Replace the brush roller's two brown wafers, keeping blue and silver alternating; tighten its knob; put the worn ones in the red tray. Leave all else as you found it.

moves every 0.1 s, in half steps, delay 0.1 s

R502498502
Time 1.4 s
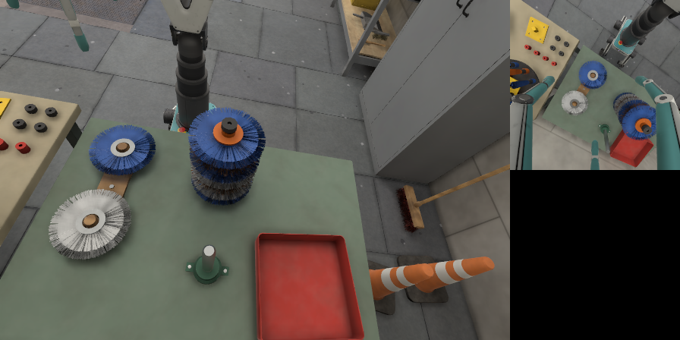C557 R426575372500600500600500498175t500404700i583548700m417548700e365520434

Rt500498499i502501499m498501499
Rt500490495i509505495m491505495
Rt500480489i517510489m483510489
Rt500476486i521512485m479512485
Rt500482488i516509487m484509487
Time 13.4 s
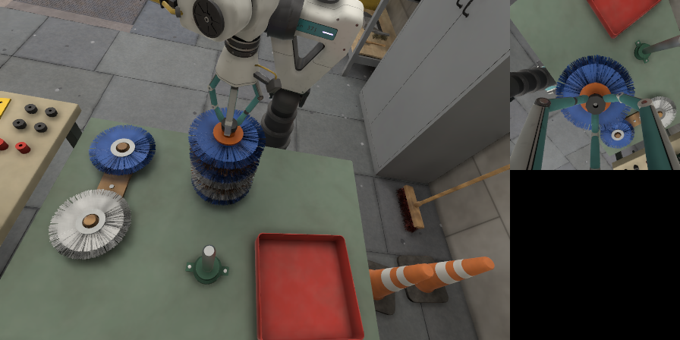C557 R503619355499600500414500449032t500480698i520513699m480512699e426557393

R504496502500354500500e492528498
R502496502500354500500
R502496502500354500500e490524503
R502496502500362500500
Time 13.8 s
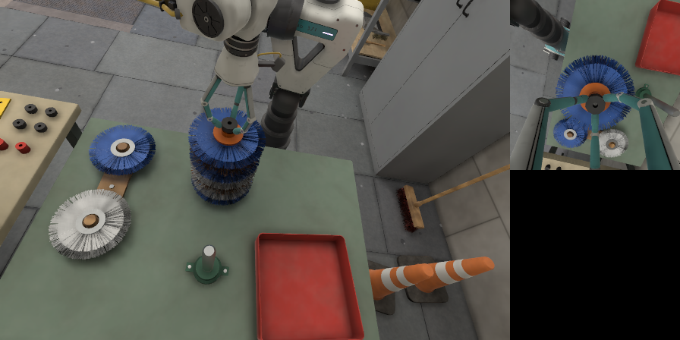C557 R503619355500600500480500402032t500479698i520512699m480512699e425561392

R502496502500400500500
R502496502500444500500
hold
hold
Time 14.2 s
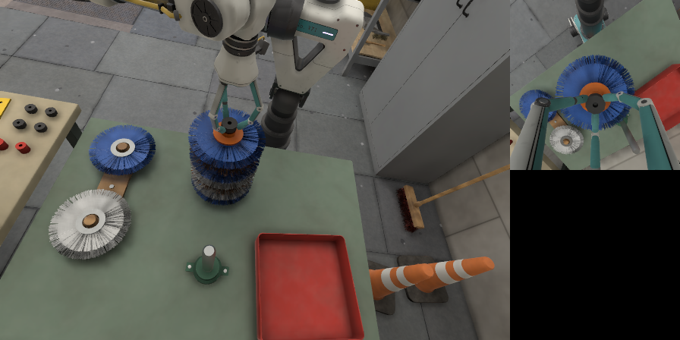C557 R503619355500600500541500409032t500479698i520511699m481512699e425564391

Ri469478485m531479485
hold
Rt500513496i484488494m516489494
R504498502t500499500i500500501m501500500
Ri501500500m499501500
Rt500499500i501501500m499501500
R504498502500524500500t500499500i501501500m499501500
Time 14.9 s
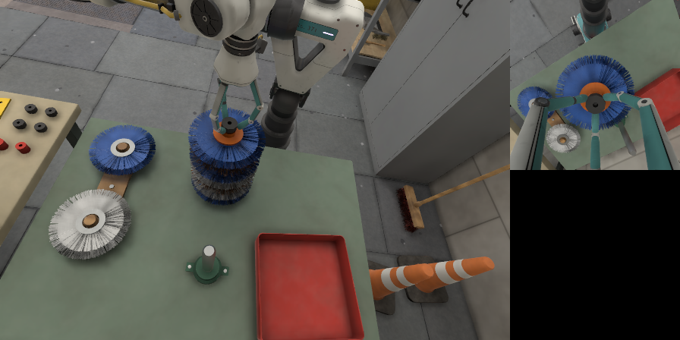C557 R503619355500600500543500410035t500477699i522512699m479513699e424564391

R504498502500568500500t500498500i502501500m499501500
R504496500500608500500t500496500i503501500m497501500e495484516
R502496500500632500500t500497500i502501500
R502496500500640500500t500498500
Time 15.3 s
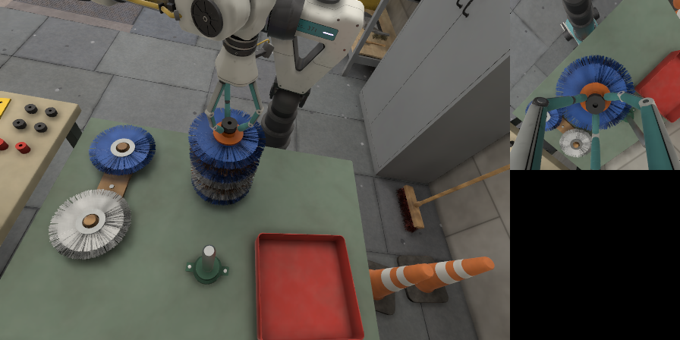C557 R503619356500600500515500401040t500475699i524514699m477514699e425563392

R502498502500644500500t500498500m499500500e497478520
R504498502500644500500i501501500m499500500
R504498502500644500500t500498501
R504498502500644500500m499500500e497482518
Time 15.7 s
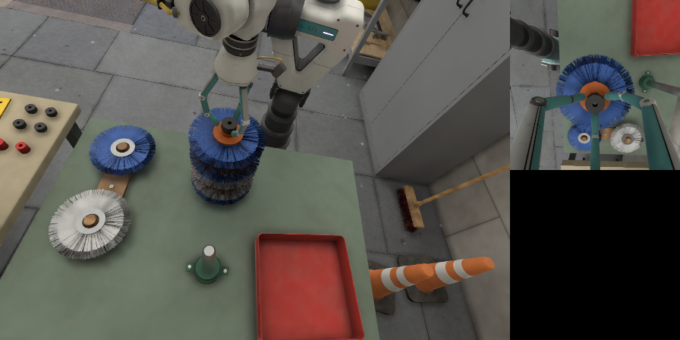C557 R503619355500600500439500421044t500472699i525514699m475515699e425559394

R502498502500644500500
R502498502498644500500
R502498502500644500500e499482518
R504498502500644500500
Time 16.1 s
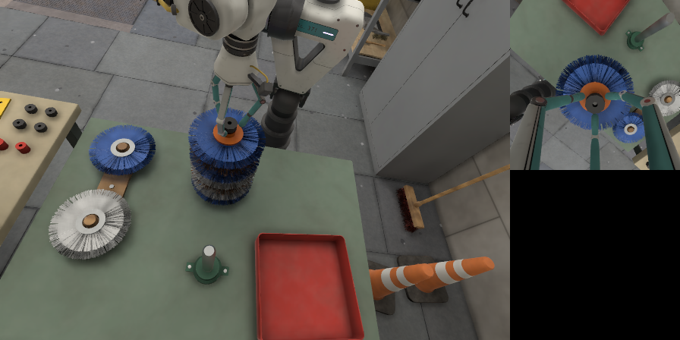C557 R503619355500600500400500491046t500470700i526515699m475515699e425556396

R504498500500644500500e501476518
R504498502500644500500
R502496502500644500500e501478520
R502498502500644500500
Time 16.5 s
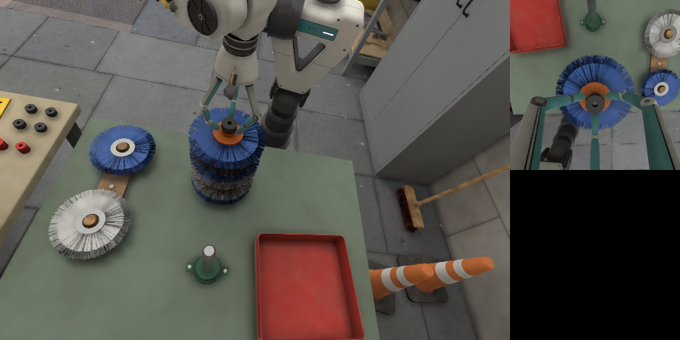C557 R503619355500600500426500567046t500470700i526515699m475515699e426551398

R502498502500644500500e505476518
R504498500500644502500
R504498502500644502500
R504498502500644500500e505476518
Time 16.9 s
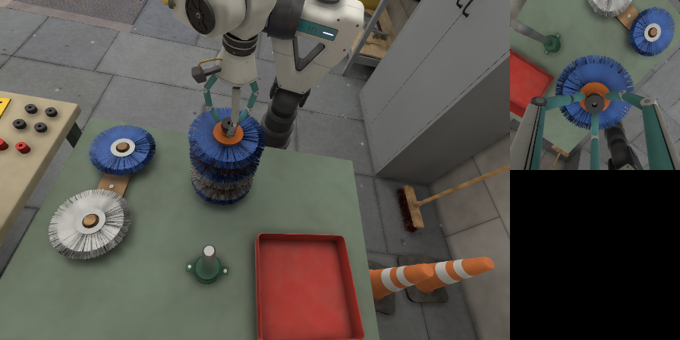C557 R503619355500600500499500600046t500470700i526515699m475515699e427547400

R502498502500644500500
R502496502500644500500
R502498502500644500500e507474520
R502498500500644500500
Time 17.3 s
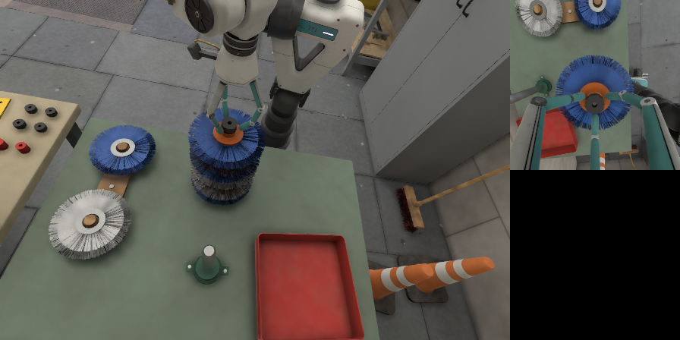C557 R503619356500600500573500569046t500470700i526515699m475515699e428542402

R504498502500644500500
R504498502500620500500e507476518
R502498502500576500500
R502498502500536500500
